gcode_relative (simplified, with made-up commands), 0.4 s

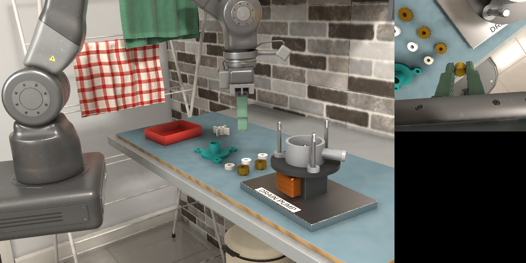R 477 -83 148, 0 0 -100, -23 -97 0, 17. Camera 257 -953 408, 13 95 -29, 99 -16 -6

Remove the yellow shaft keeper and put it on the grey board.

G91 G1 X-37.2 Y42.6 Z-71.7 A0.0 B0.0 C0.0 S0.0
